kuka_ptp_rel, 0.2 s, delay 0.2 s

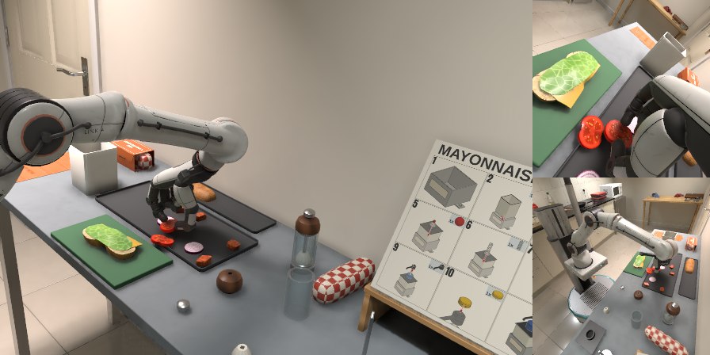R joints -10 41 69 8 96 -138, 648 235 30, 0 1 -100, -33 94 1, 14, tips 24 41 155, 24 91 156, 9 63 96, -14 59 84, -31 57 77. Torso joints 375. Base. Camera 176 -710 632, 57 72 -40, 80 -59 8

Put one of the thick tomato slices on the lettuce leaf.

PTP_REL {A1 0.00, A2 -1.03, A3 0.62, A4 -0.23, A5 0.45, A6 0.06}
GRIP(0.0)
